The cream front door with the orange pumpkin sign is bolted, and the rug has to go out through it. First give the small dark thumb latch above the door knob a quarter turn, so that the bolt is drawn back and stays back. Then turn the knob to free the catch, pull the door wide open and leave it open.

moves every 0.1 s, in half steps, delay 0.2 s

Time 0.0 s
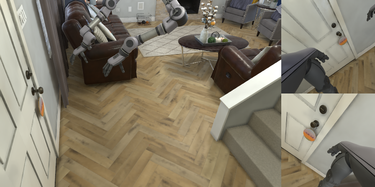C536 R379708636500600500404500472096t515488623i526605624m505606625r484606622l460602603e437606696 L462673544500600500596500528096t515512623i526395624m505394625r484394622l460398603e557588567

hold
L490498502500502506500t500497501i500503501m500504500r500504500l501503501
L474494502502506518500t500493501i499507501m500507500r501507500l501505503
L462490502500508528500t500490501i499510501m500510500r501510500l502507503
L454484500498510534500t500489500i499510500m500511500r501510500l501506503
L452482500498510536500t500490500i499510500m500511500r501511500l501505502
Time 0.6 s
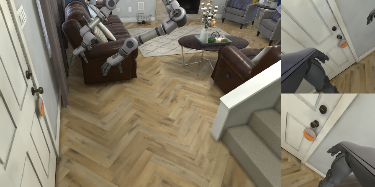C536 R379708636500600500404500472096t515488623i526605624m505606625r484606622l460602603e437606696 L458672544492600501596508525092t515507624i525400626m505399625r484399622l461402605e557590568

L452478498496508538500t500489500i499510500m500511500r501511500l501506502
L456474496494504538500t500489500i499510500m500511500r501511500l502508502
L458472494492502540500t500489500i499510500m500511500r501511500l502509501
L462470490490500538500t500495500i499506500m500506500r501506500l502509501
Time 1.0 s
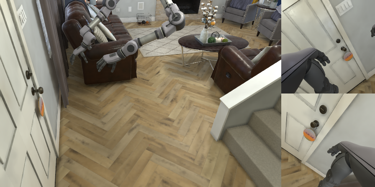C536 R379708636500600500404500472096t515488623i526605624m505606625r484606622l460602603e437606696 L447668544466594500592534518065t515494624i524413626m505413625r486413622l463410608e556596572

L464468488488498538500t500488499i500505499r500505500l502508500
L466468488488498538500t500501500i500502500m500501500r500501500l500502500e486530520
Re500500500 L470468484486494536500t500499500i500503500m500504500r500503500l501503500e486524514
L474466480486490536500t500497500m500502500l501503500
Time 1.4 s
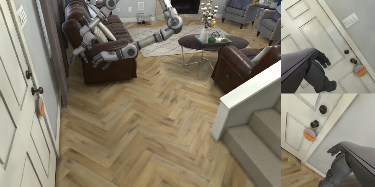C536 R379708636500600500404500472096t515488623i526605624m505606625r484606622l460602603e437606696 L439661542442581493580558515046t515482624i523422625m505421625r486422622l465421609e554604577

L480466482486488534500t501479496i499510498m500505499
L484466482486486534500t500499500i500501500m500501500l500501500
L488466480484486532500t500504501
L492468478484482532500
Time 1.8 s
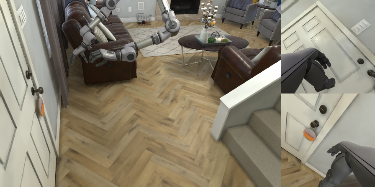C536 R379708636500600500404500472096t515488623i526605624m505606625r484606622l460602603e437606696 L433654538426565483563576513037t515477624i523426625m505424625r487424622l466424609e551610581

L496470478484480530500
L500472478486478530500
L504474478486478528500
L506476480486476526500
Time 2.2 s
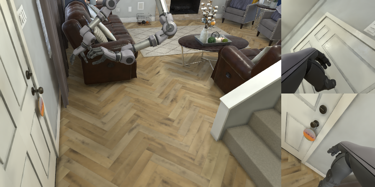C536 R379708636500600500404500472096t515488623i526605624m505606625r484606622l460602603e437606696 L431645532416541465540591510041t515481625i523425626m505425625r487424622l466424609e547615586

L510476480486472526500
L514480480488470524500
L516484482488470522500
L518488484490468520500
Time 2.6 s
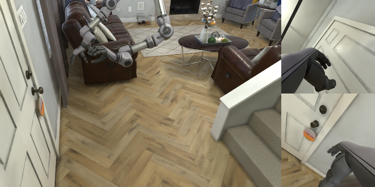C536 R379708636500600500404500472096t515488623i526605624m505606625r484606622l460602603e437606696 L433639527418520446520598506041t515481625i523425626m505425625r487424622l466424609e543621590

L520490486492468520500
L520492490492472516500
L516496492494476512500
L510498494496484508500
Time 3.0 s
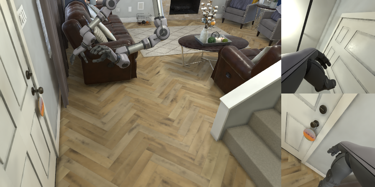C536 R379708636500600500404500472096t515488623i526605624m505606625r484606622l460602603e437606696 L438636523430505428505600502041t515481625i523425626m505425625r487424622l466424609e537625595

hold
hold
L502500500
B501501496
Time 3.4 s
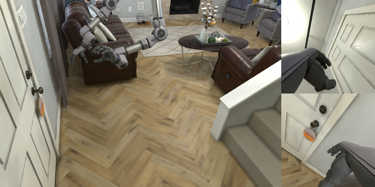C536 R379708636500600500404500472096t515488623i526605624m505606625r484606622l460602603e437606696 L440636522437500422500600500041t515481625i523425626m505425625r487424622l466424609e534627597

B503504487
B506508473
B510511459
B514514447
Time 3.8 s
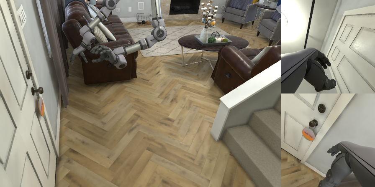C536 R378708638500600500403500475096t515488623i526605624m505606625r484606622l460602603e437606696 L435636523435500424500600500041t515481625i523425626m505425625r487424622l466424609e532627596

B516517438
B517519431
B519520425
B520520422
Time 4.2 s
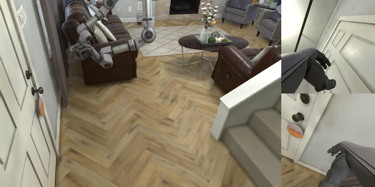C536 R367708652500600500400500490096t515488623i526605624m505606625r484606622l460602603e435606700 L405636529424499435500600500041t515481625i523425626m505425625r487424622l466424609e515627587

B519520423
B519520425
B517518433
B515516440
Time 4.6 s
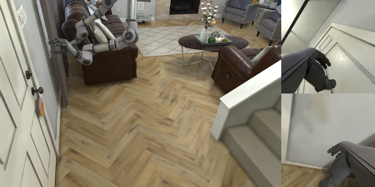C536 R356708676500600500401500513096t515488623i526605624m505606625r484606622l460602603e433606706 L366635547411499453499600500041t515481625i523425626m505425625r487424622l466424609e486627579

B512513450
B509510462
B506507476
B503503488
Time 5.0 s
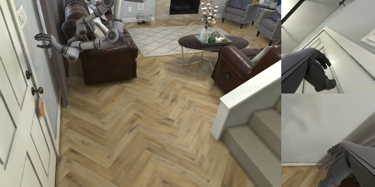C536 R351708694500600500404500529096t515488623i526605624m505606625r484606622l460602603e433606712 L340635566405499469499600500041t515481625i523425626m505425625r487424622l466424609e461627577

hold
hold
hold
hold
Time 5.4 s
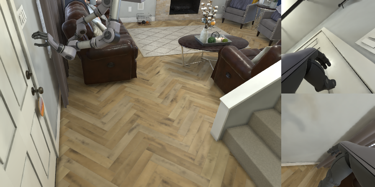C536 R351708698500600500405500532096t515488623i526605624m505606625r484606622l460602603e433606713 L335636570404500472500600500041t515481625i523425626m505425625r487424622l466424609e455627577

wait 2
R500504500e500504500 L500504500
R500512500e500512500 L500512500e500512500
R500522500e500522500 L500522500e500522500
R500532500e500532500 L500530500e500532500
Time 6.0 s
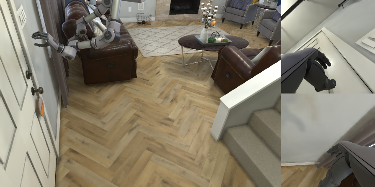C536 R351709697500600500405500532096t515488623i526605624m505606625r484606622l460602603e433606713 L335636570404500472500600500041t515481625i523425626m505425625r487424622l466424609e456627577

R500540500e506546498 L500540500e500540500
R500548500e516560498 L500548500e498544504
R498554500e516562498 L500554500e498548508
R498556500e508556500 L500554500e498548506
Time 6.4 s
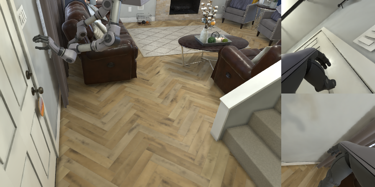C536 R351714697500600500405500532096t515488623i526605624m505606625r484606622l460602603e433613713 L335641570404500472500600500041t515481625i523425626m505425625r487424622l466424609e455634577

R496552500e502548500 L500548500e500546502
R496550500e500546500 L500546500e500546500
R494550498e500546500 L500546500e500546500
R496552498e502548500 L500550500e500548502
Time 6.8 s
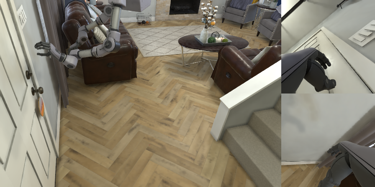C536 R351726698499600500405499532096t515488623i526605624m505606625r484606622l460602603e435625713 L335653570404500472500600500041t515481625i523425626m505425625r487424622l466424609e455644578

R496550498e502546500 L500548500e500546502
R496552498e500546500 L500548500e500546502
R496550500e500546500 L500546500e500546500
R494550500e500546500 L500546500e500546500
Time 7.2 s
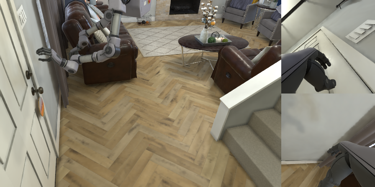C536 R351736697499600500405499532096t515488623i526605624m505606625r484606622l460602603e436635713 L335664569404500472500600500041t515481625i523425626m505425625r487424622l466424609e455654578

R494550500e500546500 L500546500e500546500
R496550500e500546500 L500544500e500544500
R496550498e500546500 L500546500e500546500
R496550498e502546500 L500546500e500546500
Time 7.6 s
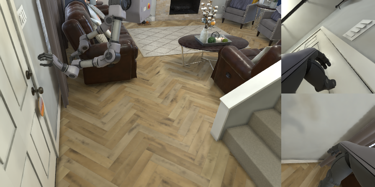C536 R351746698499600500405499532096t515488623i526605624m505606625r484606622l460602603e435645713 L335673570404500472500600500041t515481625i523425626m505425625r487424622l466424609e455664578

R496550498e502548500 L500548500e500546502
R496550500e502548500 L500548500e500546502
R496552500e500546500 L500548500e500546502
R496550500e500546500 L500546500e500546500
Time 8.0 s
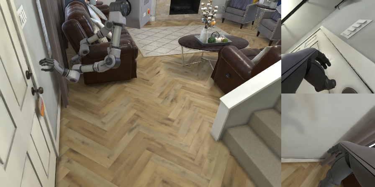C536 R351756697499600500405499532096t515488623i526605624m505606625r484606622l460602603e435655713 L335683569404500472500600500041t515481625i523425626m505425625r487424622l466424609e455674578

R496550500e500546500 L500546500e500546500
R496546498e500544500 L500544500e500544498
R496540498e492536500 L500538500e502542494
R496530498e480516504 L500528500e504534492
